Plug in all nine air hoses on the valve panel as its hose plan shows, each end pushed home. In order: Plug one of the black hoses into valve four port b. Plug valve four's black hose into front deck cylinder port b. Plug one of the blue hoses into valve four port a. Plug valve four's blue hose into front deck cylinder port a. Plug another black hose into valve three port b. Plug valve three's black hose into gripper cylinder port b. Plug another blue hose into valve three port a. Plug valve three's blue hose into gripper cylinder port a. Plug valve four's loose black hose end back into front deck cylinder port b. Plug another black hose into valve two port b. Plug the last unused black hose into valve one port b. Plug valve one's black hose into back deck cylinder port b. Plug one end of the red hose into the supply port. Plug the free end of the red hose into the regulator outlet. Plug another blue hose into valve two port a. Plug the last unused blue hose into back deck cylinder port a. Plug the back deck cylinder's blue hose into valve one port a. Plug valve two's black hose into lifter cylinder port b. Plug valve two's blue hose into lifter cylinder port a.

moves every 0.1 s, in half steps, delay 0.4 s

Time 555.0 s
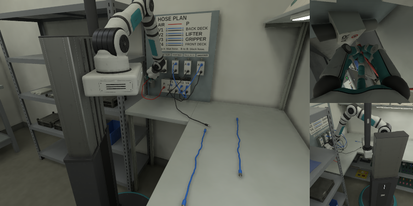C522 R486584601467561573441547434010t500487646i513496647m508511647r492511647l488496647e485464499

R504496508492506504500
R501496506494504501500m489498495
R500496503498502499500r514496494
R500496503
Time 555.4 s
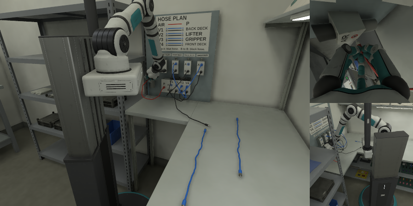C522 R486584602468562572440545434010t500487646i513496647m508510647r492511647l488496647e485464499

R500498503
R502498501m488498495r514496493
R500498500506504499500
R497498498514514495500
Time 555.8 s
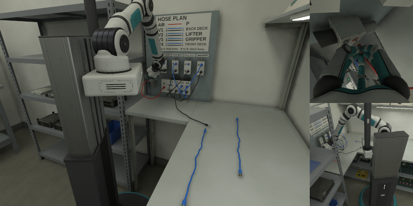C522 R487584604469564571437542434010t500487646i513496647m508510647r492511647l488496647e484464500

R495498496522520491500
R495498496523522490500
R496500495523522490500
R497500498523524490500
